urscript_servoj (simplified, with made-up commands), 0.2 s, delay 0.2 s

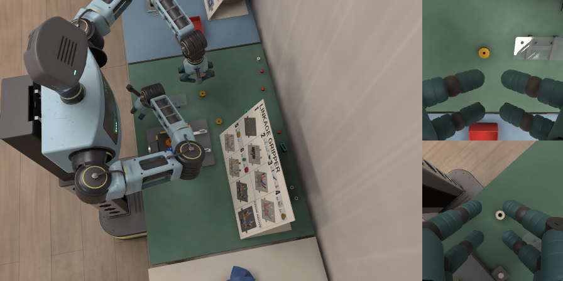R joints 70 -5 -109 100 -99 56 -123, 169 164 77, -33 28 -90, 66 75 -1, 20, tips 19 -18 131, 19 18 131, -19 18 131, -19 -18 131. L joints 96 55 -104 120 -92 81 -114, 403 191 187, 0 2 -100, -100 -1 0, 13, tips 19 15 109, 19 -15 109, -19 -15 109, -19 14 109. Torso joints 782. Base. Camera 346 -531 1371, 5 36 -93, 98 -18 -2
right: servoj([1.2260, -0.0910, -1.8967, 1.7518, -1.7237, 0.9758, -2.1467])
right: rq_move(210)
right: set_thumb([0.019, -0.018, 0.131])
right: set_index([0.019, 0.018, 0.131])
right: set_middle([-0.019, 0.018, 0.131])
right: set_ring([-0.019, -0.018, 0.131])
left: servoj([1.6696, 0.9572, -1.8150, 2.0992, -1.6102, 1.4203, -1.9961])
left: rq_move(226)
left: set_thumb([0.019, 0.015, 0.109])
left: set_index([0.019, -0.015, 0.109])
left: set_middle([-0.019, -0.015, 0.109])
left: set_ring([-0.019, 0.014, 0.109])
set_torso([0.782])
set_base([0.000, 0.000, 0.0000])

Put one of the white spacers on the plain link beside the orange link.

right: servoj([1.1973, -0.2014, -1.8982, 1.6230, -1.6768, 1.0016, -2.2656])
right: set_thumb([0.018, -0.018, 0.131])
left: servoj([1.6691, 0.9556, -1.8147, 2.0978, -1.6101, 1.4194, -1.9958])
left: set_middle([-0.019, -0.014, 0.109])
left: set_ring([-0.019, 0.015, 0.109])
set_base([0.000, 0.000, 0.0003])
